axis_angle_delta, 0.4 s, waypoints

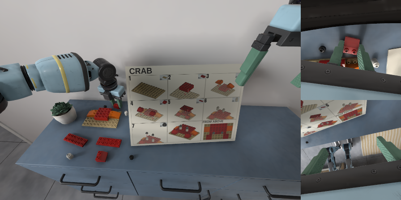R 458 -242 307, 0 0 -100, 0 -100 0, 110. L 648 198 21, 8 -2 -100, -31 -95 0, 30. Base. Camera 243 4 437, 73 4 -68, 5 -100 0

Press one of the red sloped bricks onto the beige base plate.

left position: -0.2 0.1 2.7; rotation: 0.01 0.01 -1.00 3.3; gripper: 1.8
base: 0.0 0.0 0.0
